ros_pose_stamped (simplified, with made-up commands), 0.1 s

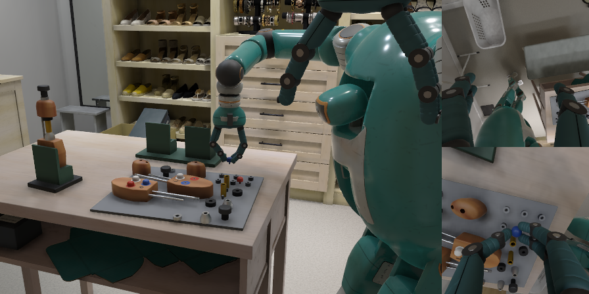R 369 -243 82, 0 0 -100, -100 4 0, 9, tips 0 -14 145, 12 12 146, -12 12 146. L 300 436 381, -1 0 -100, 82 -58 -1, 126, tips 0 75 145, 12 -74 147, -12 -74 147. Base. Camera 467 852 466, -7 -95 -31, -100 7 0
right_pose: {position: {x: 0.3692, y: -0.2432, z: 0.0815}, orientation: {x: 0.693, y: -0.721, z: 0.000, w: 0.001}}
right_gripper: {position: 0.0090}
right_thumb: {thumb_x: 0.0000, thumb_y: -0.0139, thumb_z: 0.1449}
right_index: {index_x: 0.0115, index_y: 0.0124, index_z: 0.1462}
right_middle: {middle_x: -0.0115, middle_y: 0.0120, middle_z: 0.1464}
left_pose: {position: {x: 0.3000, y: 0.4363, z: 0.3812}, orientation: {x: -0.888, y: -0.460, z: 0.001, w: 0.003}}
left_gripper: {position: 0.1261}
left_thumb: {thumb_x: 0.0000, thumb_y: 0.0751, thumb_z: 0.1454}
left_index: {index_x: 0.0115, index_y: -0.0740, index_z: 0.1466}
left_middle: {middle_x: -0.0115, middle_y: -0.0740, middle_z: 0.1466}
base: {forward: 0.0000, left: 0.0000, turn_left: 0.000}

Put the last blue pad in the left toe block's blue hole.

right_pose: {position: {x: 0.4055, y: -0.2156, z: 0.0906}, orientation: {x: 0.677, y: -0.736, z: 0.000, w: 0.001}}
right_gripper: {position: 0.0000}
right_thumb: {thumb_x: 0.0000, thumb_y: -0.0071, thumb_z: 0.1424}
right_index: {index_x: 0.0115, index_y: 0.0079, index_z: 0.1448}
right_middle: {middle_x: -0.0115, middle_y: 0.0071, middle_z: 0.1444}
left_pose: {position: {x: 0.3004, y: 0.4366, z: 0.3810}, orientation: {x: -0.888, y: -0.460, z: 0.002, w: 0.003}}
